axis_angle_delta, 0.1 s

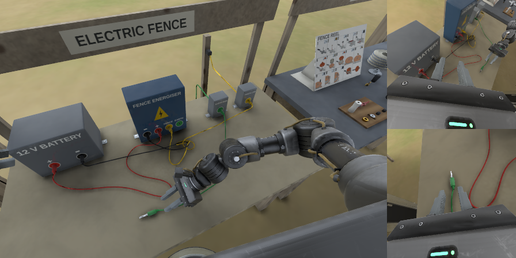R 341 21 49, -13 80 -58, 99 16 0, 30. L 458 374 300, 50 -64 -58, -79 -61 -1, 30. Base. Camera 125 -19 682, 62 -16 -77, -25 -97 0

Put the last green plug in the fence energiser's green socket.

right position: 0.0 0.3 -0.1; rotation: -0.08 0.05 -1.00 0.1
left position: 0.0 0.0 0.0
base: 0.0 0.0 0.0
